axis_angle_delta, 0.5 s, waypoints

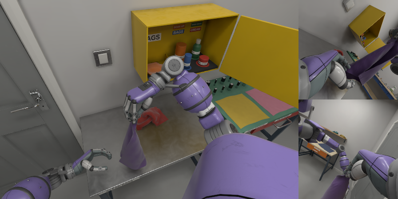R 505 -80 392, -22 39 -89, -11 90 43, 0, tips 12 44 124, 21 49 125, 3 52 127, -13 47 121. L 522 54 137, -50 -86 -11, -86 50 0, 40, tips 15 -19 124, 21 -74 125, 4 -74 125, -13 -75 122. Base. Camera 175 11 824, 65 -29 -70, -38 -92 2

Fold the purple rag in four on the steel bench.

right position: 0.0 0.0 0.0; rotation: 0.08 -0.28 -0.96 0.1; thumb: 0.8 3.7 -2.2; index: -0.3 -2.3 -1.2; middle: 0.2 -1.6 -0.9; ring: 0.0 0.1 0.0
left position: 0.1 0.0 0.0; rotation: 0.27 -0.34 0.90 0.1; gripper: 4.0; thumb: 0.0 0.0 0.0
base: 0.0 0.0 0.0
